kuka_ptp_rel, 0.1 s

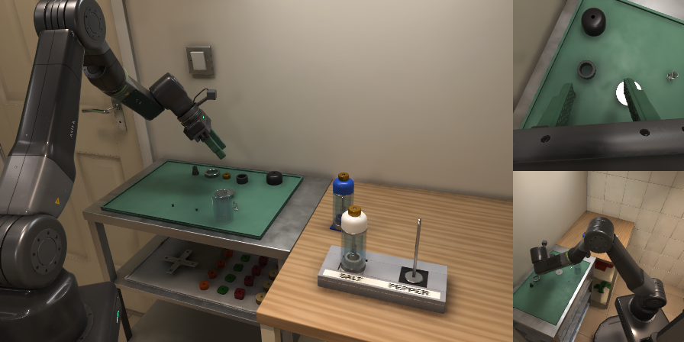R joints -68 50 74 -41 54 99, 450 516 130, 54 -7 -84, -12 -99 1, 59. Torso joints 475. Base. Camera 364 -651 603, 14 89 -43, 98 -19 -7

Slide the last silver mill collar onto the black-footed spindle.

PTP_REL {A1 -1.30, A2 2.07, A3 -0.47, A4 -3.10, A5 -1.34, A6 2.13}
